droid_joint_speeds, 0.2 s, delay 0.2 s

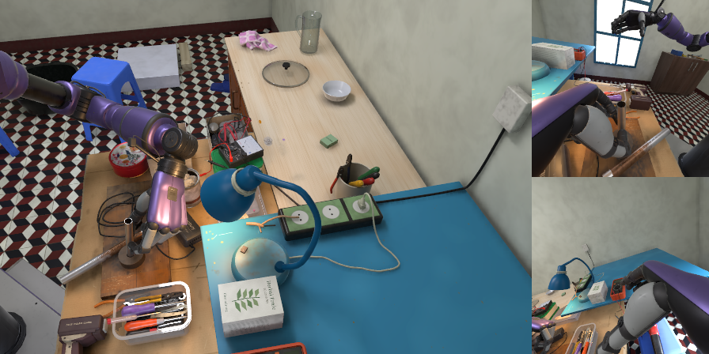R joints 54 37 -48 102 -92 47 -146, 749 -20 375, -28 77 -57, 91 41 10, 168, tips 26 -19 216, 37 182 218, 7 183 219, -22 184 213, -49 181 180. L joints -16 39 17 115 95 -82 -15, 409 403 106, -39 -58 -72, -83 56 0, 4, tips 29 -61 195, 31 -103 197, 11 -79 109, -18 -76 98, -39 -73 89. Torso joints 414. Camera 1103 37 1142, -35 58 -74, 85 53 2

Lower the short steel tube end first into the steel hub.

[0.00, 0.00, 0.00, 0.00, 0.00, 0.00, 0.00, 0.00, 0.000, 0.000, 0.000, 0.000, 0.000, 0.000, 0.000, 0.000, 0.000, 0.000, 0.000, 0.000, 0.000, 0.000, 0.000, -0.05, 0.01, 0.01, 0.12, -0.11, 0.05, 0.02, 1.00, 0.000, 0.000, 0.000, 0.000, 0.000, 0.000, 0.000, 0.000, 0.000, 0.000, 0.000, 0.000, 0.000, 0.000, 0.000, 0.000]
